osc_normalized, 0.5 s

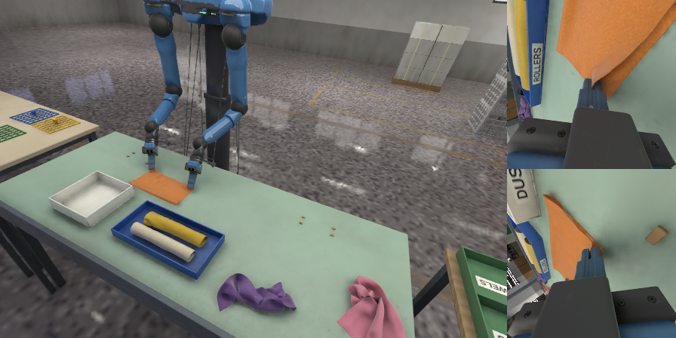R 443 -64 24, 59 41 -70, -57 -39 -72, 2. L 465 206 22, 69 20 -70, -67 -19 -72, 2. Base. Camera 1206 836 824, -75 -31 -58, -43 90 8

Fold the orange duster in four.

[0.000, -0.001, 0.003, 0.000, 0.000, 0.000, 0.73, 0.001, -0.001, 0.000, 0.000, 0.000, 0.000, 0.64, 0.000, 0.000, 0.000]
